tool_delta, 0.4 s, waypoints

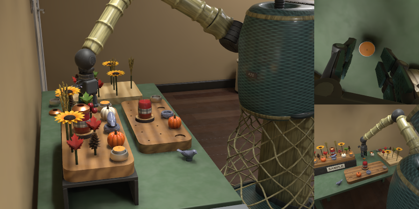R -296 676 1708, 0 100 1, -69 0 73, 50. Camera 746, 0 35 94, 100 0 0

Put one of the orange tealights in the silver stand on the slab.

R499500538
